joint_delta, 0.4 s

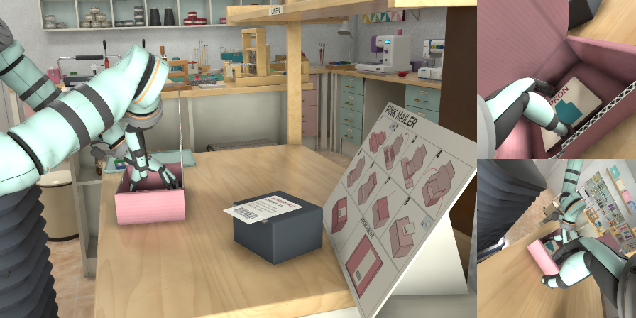R joints 33 49 -13 109 127 -107 -23, 424 -200 923, 7 10 -99, -14 99 9, 34, tips 13 16 105, 17 63 105, 3 63 105. L joints 40 18 -55 107 40 -112 101, 433 -1 797, 0 0 -100, -100 6 0, 81, tips 13 8 104, 18 -87 105, 3 -87 105. Torso joints 241. Base. Camera 458 -1001 1142, 17 95 -26, 98 -18 -3

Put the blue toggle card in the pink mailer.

R500500500500500500500501t500500500i500500500m500500500 L501489526523528450502500t500502500i500500501m500499500 B500500500
